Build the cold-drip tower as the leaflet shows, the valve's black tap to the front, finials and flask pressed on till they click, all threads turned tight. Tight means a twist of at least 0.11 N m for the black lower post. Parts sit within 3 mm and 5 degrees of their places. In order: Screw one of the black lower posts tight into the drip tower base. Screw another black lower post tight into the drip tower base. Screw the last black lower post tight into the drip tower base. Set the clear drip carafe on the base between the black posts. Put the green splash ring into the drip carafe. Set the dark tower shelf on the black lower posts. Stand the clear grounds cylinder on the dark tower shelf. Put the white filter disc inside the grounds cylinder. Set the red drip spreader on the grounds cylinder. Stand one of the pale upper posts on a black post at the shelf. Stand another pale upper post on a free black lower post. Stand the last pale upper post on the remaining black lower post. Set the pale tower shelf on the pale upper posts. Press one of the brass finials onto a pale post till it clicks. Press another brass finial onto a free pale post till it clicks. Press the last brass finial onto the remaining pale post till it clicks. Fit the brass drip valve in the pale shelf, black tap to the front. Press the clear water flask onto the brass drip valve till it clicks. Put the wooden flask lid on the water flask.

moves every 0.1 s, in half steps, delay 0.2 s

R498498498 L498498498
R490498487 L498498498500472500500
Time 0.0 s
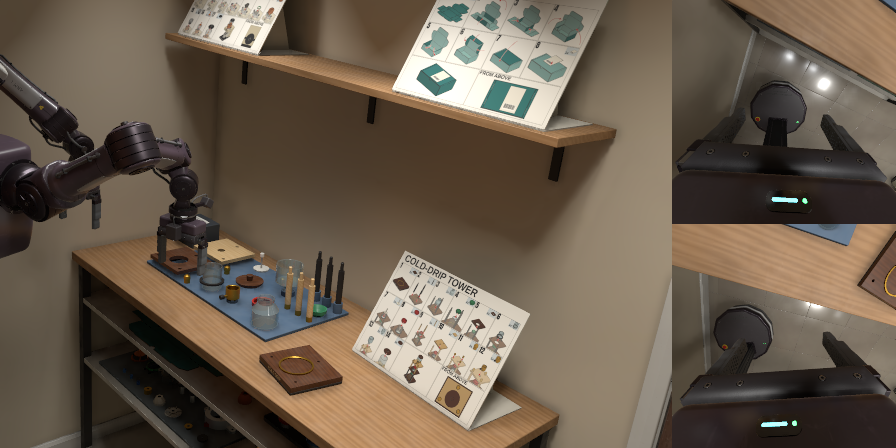C519 R422698694500600500589500454110e408605624 L342695747500600500589500454110e275581740

R478498468 L498500500500426500500
R468498453 L496500500500398500500
R463498444 L496498498502390500500
R467498448 L496498498502390500500
R475498463 L496498498500390500500
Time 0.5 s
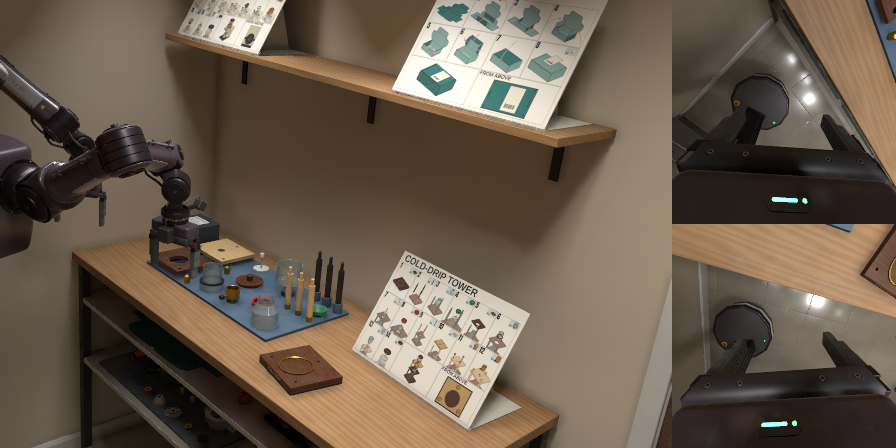C519 R418699687500600500589500454110e404605618 L342695747499600500600501509110e275584745

R485498480 L498500500500390498500e499520528
L498500500500390500500
L498500500500390500500
L498500500502390500500
L498498498502390500500
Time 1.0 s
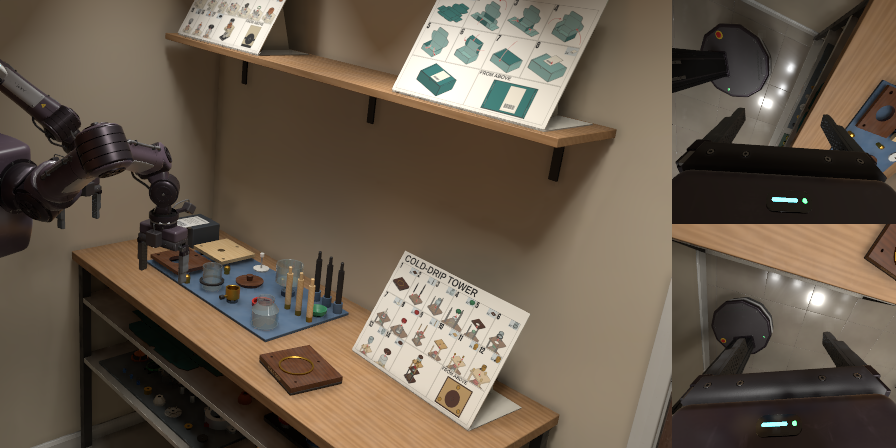C519 R414698680500600500589500454110e397604611 L342695747500600500532501595110e273591755

L496498498500390500500e500522520
L496498498500392500500
L498498498500392500500
L498500498500390500500
L498500498500390500500e504522518
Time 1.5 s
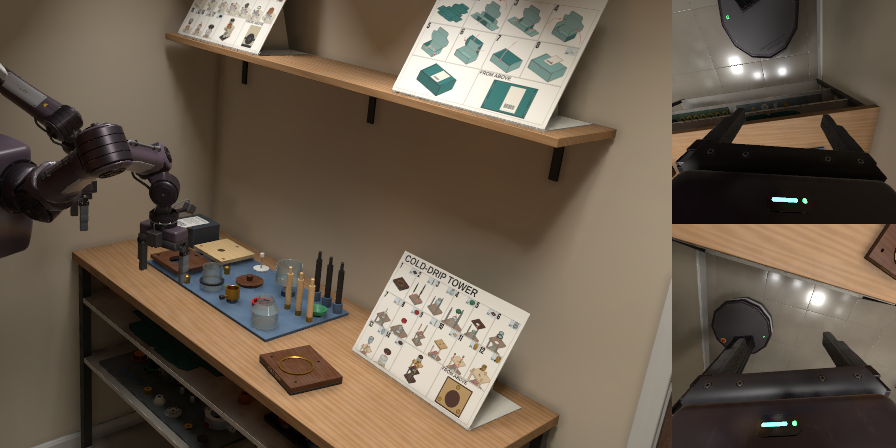C519 R414698680500600500589500454110e397604611 L342695747499600500434500575110e273597762

L498498500502390500500
L498498498502390500500
L496500498500390500500e502522514
L496500498500390500500e500504502
L498500498500420500500e502494496
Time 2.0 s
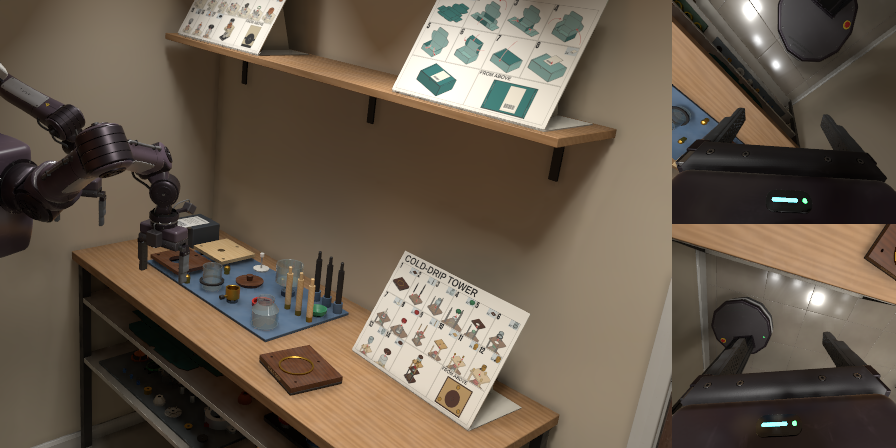C519 R414698680500600500589500454110e397604611 L342695746500600500400500490110e273603766

L498498498500464500500
hold
hold
hold
hold
R496498498
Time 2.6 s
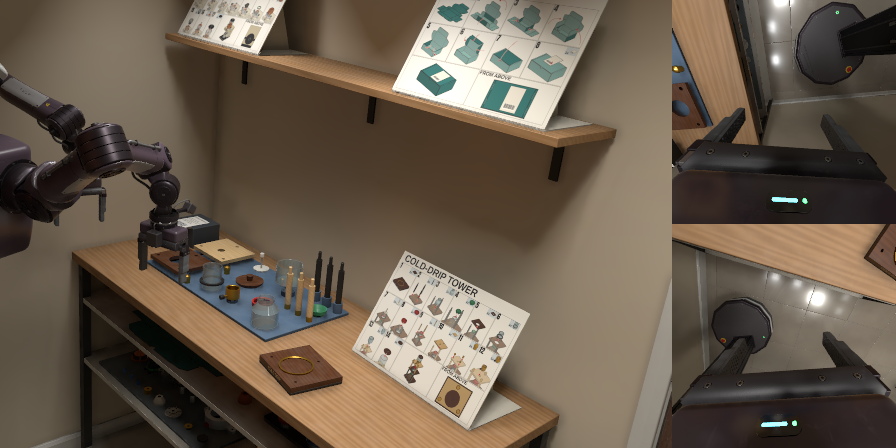C519 R414698680500600500589500454110e397604611 L342695747499600500416499446110e273603766

R494498497 L494498499
hold
hold
hold
hold
R498494498 L498496498
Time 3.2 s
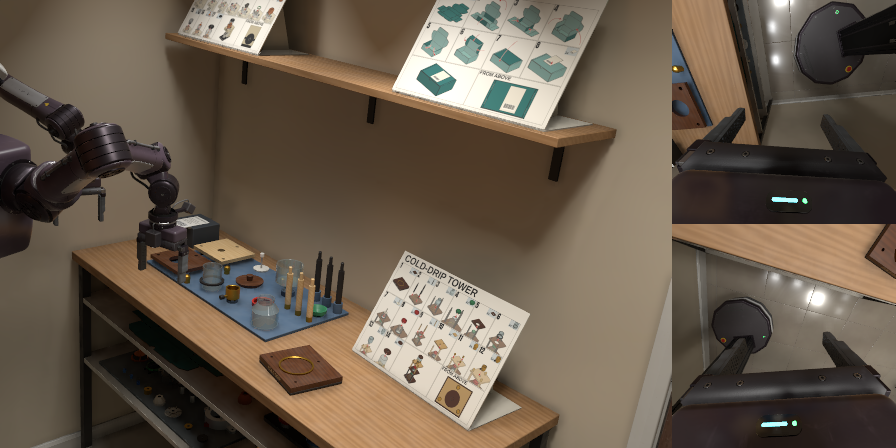C519 R413698680500600500589500454110e397604611 L342695747499600500416499446110e273603766

R498486498e500484504 L496488498e502488500
R498474498e502472504 L496476498e502476500
R496464498e504464503 L496466498e502466500
R496456498e502462504 L498456498e502460500
R498448498e500458502 L498448498e500456498
R498450500e500458502 L498450498e500458498
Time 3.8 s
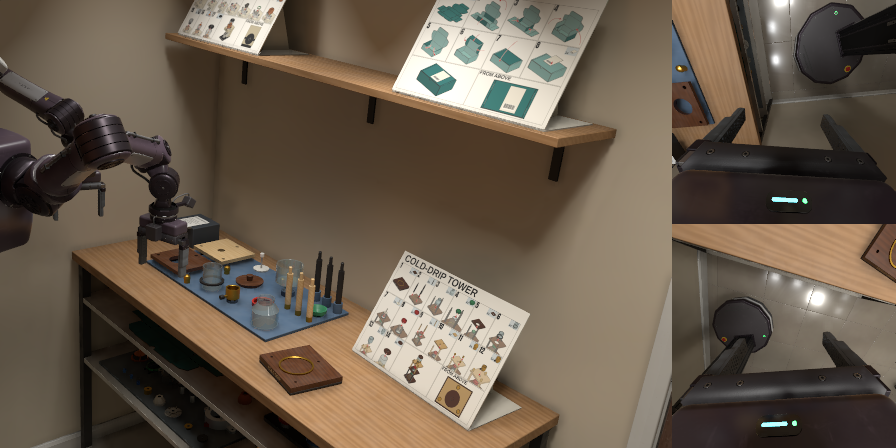C519 R413692680500600500589500454110e396596610 L342689746499600500416499446110e272596766

R496456500e502460504 L496456498e502460500
R496458498e504462503 L496458500e502460500
R498462498e506462503 L498462500e504462500
R498462498e504462503 L498462498e504462500
R496460498e504462503 L498462498e504462500
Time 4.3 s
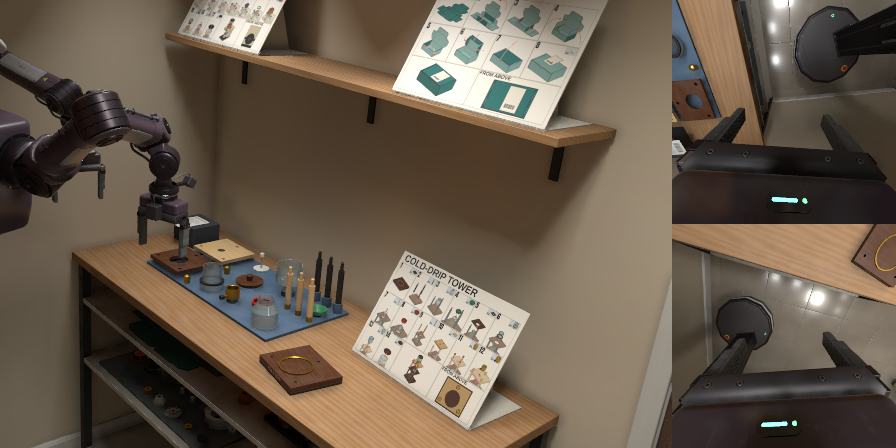C519 R413679680500600500589500454110e396585610 L342676747499600500416499446110e272584766

R496458498e504460503 L496458498e502462500
R496458498e504460503 L496458498e502462500
R498458498e504460503 L496458498e502460500
R498458500e504460503 L498460498e504460500
R498460500e504460503 L498462498e504462500
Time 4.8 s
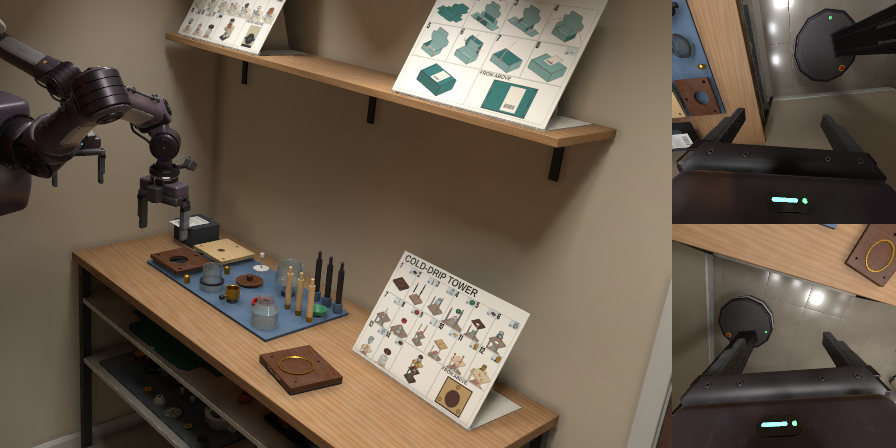C519 R413668679500600500589500454110e396574610 L342665746499600500416499446110e272573766

R496460498e504462503 L498460500e502462500
R496460498e504462503 L496460500e502462500
R496460498e504462503 L496462498e502462500
R496460498e504462503 L496462498e504462500
R496466498e506462503 L496464498e504464502
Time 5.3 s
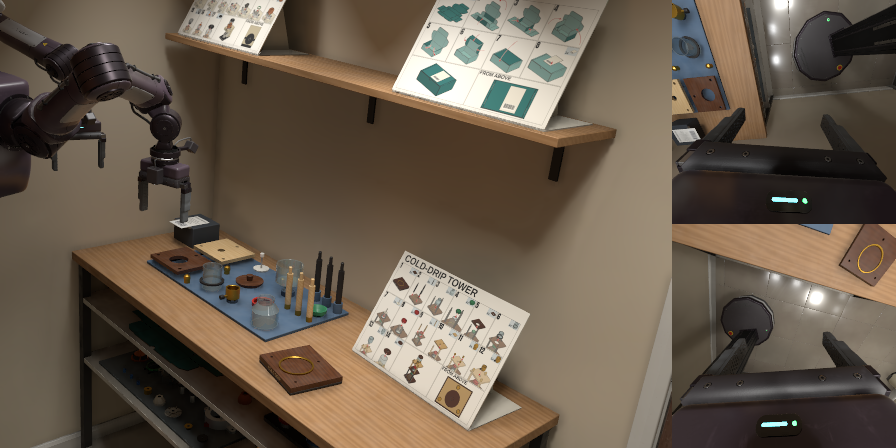C519 R413658680500600500589500454110e396563610 L342654747499600500416499446110e272562766

R498476498e509468505 L498474498e506470503
R498486498e509482505 L498488498e506484501
hold
hold
hold
